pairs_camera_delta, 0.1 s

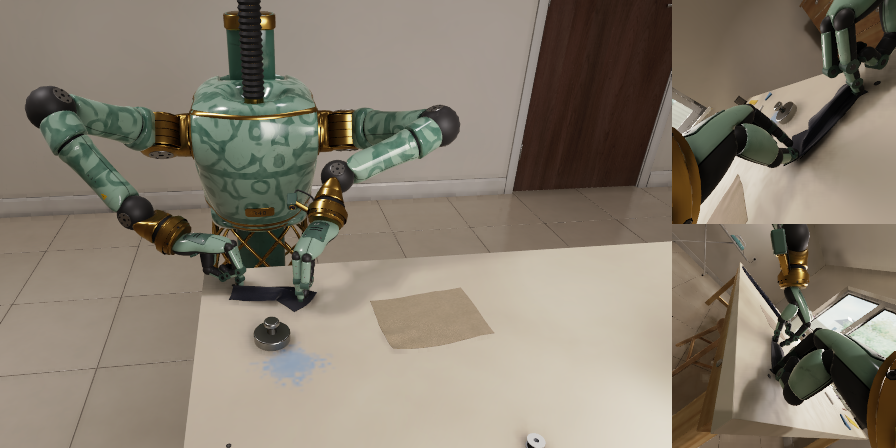R -159 99 866, 44 87 21, 84 -33 -43, 0, tips 18 37 68, 15 41 104, 5 36 62. L -51 108 839, -10 97 22, 26 -19 95, 0, tips 13 -30 105, 13 -48 105, 5 -37 62. Camera 505, 2 -88 -47

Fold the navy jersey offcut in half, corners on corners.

R: position x=-2 y=+7 z=-10 rotation rx=+0.1 ry=-2.0 rz=-0.5 thumb thumb_x=+0 thumb_y=+0 thumb_z=+1 index index_x=+0 index_y=-4 index_z=-1 middle middle_x=+0 middle_y=+0 middle_z=+1 | L: position x=+0 y=+3 z=+1 rotation rx=+0.2 ry=-4.8 rz=-2.6 grip=+5 thumb thumb_x=-1 thumb_y=+6 thumb_z=+1 index index_x=+0 index_y=-1 index_z=+0 middle middle_x=+0 middle_y=+0 middle_z=+0
